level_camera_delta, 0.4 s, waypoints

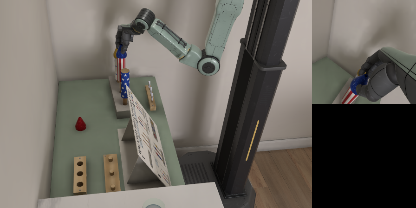R -119 880 1515, -21 98 1, -33 -9 94, 26, tips 20 35 148, 31 78 150, 8 81 150, -13 52 67. Base. Camera 1195, 3 63 78, 100 -5 0

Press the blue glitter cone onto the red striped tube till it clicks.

R500504499500500500503t500499500i500501500m500501500r500499500 B500500500
